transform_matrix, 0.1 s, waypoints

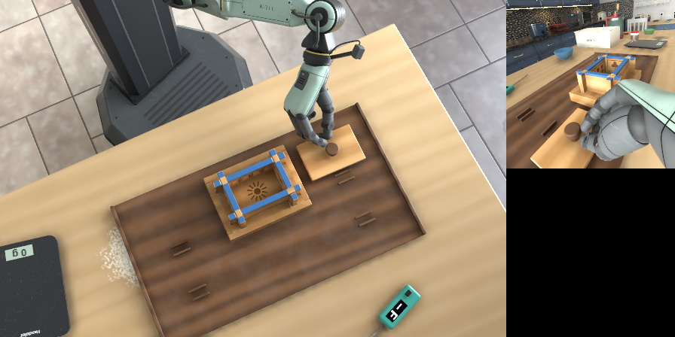R 605 15 54, 66 -8 -74, -12 -99 0, 0, tips 20 51 148, 30 72 149, 8 61 150, -13 49 75. Base. Camera 783 -400 1315, -18 19 -96, 72 69 0
matrix: 0.738 -0.123 0.663 0.605 -0.091 -0.992 -0.083 0.015 0.668 0.000 -0.744 0.054; gripper: 0.000; thumb: 0.020 0.051 0.148; index: 0.030 0.072 0.149; middle: 0.008 0.061 0.150; ring: -0.013 0.049 0.075
base: 0.000 0.000 0.000

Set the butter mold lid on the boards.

matrix: 0.737 -0.134 0.663 0.607 -0.100 -0.991 -0.089 0.011 0.669 0.000 -0.744 0.056; gripper: 0.041; thumb: 0.019 0.025 0.149; index: 0.031 0.087 0.150; middle: 0.008 0.087 0.150; ring: -0.013 0.048 0.080
